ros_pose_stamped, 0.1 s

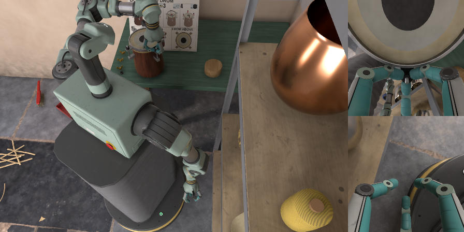R 88 -314 333, -34 -25 -91, -28 95 -15, 36, tips 0 -26 146, 22 13 147, -22 13 147. L 476 154 975, 0 0 -100, 98 20 0, 13, tips 0 16 132, 11 -6 132, -12 -7 132. Base. Camera -224 -478 1839, 42 33 -85, 56 -83 -4
right_pose: {position: {x: 0.0883, y: -0.3140, z: 0.3327}, orientation: {x: 0.125, y: -0.969, z: 0.103, w: 0.187}}
right_gripper: {position: 0.0356}
right_thumb: {thumb_x: 0.0000, thumb_y: -0.0257, thumb_z: 0.1464}
right_index: {index_x: 0.0223, index_y: 0.0129, index_z: 0.1467}
right_middle: {middle_x: -0.0225, middle_y: 0.0129, middle_z: 0.1467}
left_pose: {position: {x: 0.4756, y: 0.1536, z: 0.9754}, orientation: {x: -0.631, y: -0.776, z: -0.002, w: 0.000}}
left_gripper: {position: 0.0125}
left_thumb: {thumb_x: 0.0000, thumb_y: 0.0161, thumb_z: 0.1318}
left_index: {index_x: 0.0115, index_y: -0.0062, index_z: 0.1316}
left_middle: {middle_x: -0.0119, middle_y: -0.0065, middle_z: 0.1321}
base: {forward: 0.0000, left: 0.0000, turn_left: 0.000}

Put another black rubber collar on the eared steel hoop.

right_pose: {position: {x: 0.0883, y: -0.3139, z: 0.3329}, orientation: {x: 0.125, y: -0.969, z: 0.103, w: 0.187}}
right_gripper: {position: 0.0358}
right_thumb: {thumb_x: 0.0000, thumb_y: -0.0257, thumb_z: 0.1470}
right_index: {index_x: 0.0230, index_y: 0.0130, index_z: 0.1466}
right_middle: {middle_x: -0.0220, middle_y: 0.0130, middle_z: 0.1466}
left_pose: {position: {x: 0.4756, y: 0.1537, z: 0.9753}, orientation: {x: -0.631, y: -0.776, z: -0.002, w: 0.000}}
left_gripper: {position: 0.0000}
left_thumb: {thumb_x: 0.0000, thumb_y: 0.0130, thumb_z: 0.1307}
left_index: {index_x: 0.0065, index_y: -0.0025, index_z: 0.1278}
left_middle: {middle_x: -0.0078, middle_y: -0.0027, middle_z: 0.1291}
